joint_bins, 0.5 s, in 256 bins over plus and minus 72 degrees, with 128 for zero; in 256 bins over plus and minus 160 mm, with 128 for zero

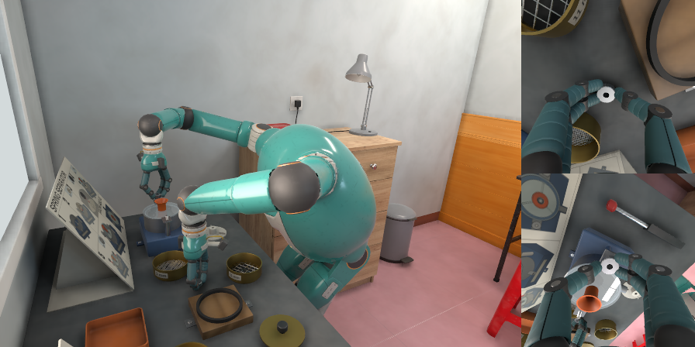R joints 124 56 -75 98 103 -94 -148, 512 -94 917, 0 0 -100, -79 -62 1, 16, tips 0 -17 144, 12 17 146, -12 16 146. L joints 126 87 -105 126 -85 69 130, 426 257 797, 0 0 -100, 39 92 0, 15, tips 0 16 144, 12 -15 145, -12 -17 146. Torso joints 354. Base. Camera 500 985 1348, -30 -90 -33, -95 31 2

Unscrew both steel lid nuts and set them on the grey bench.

129 128 128 128 129 127 128 2 128 122 132 128 133 131 128 133 130 128 128 128 128 128 128 128 19 128 153 142 128 109 137 128 105 138 128 128 128 128
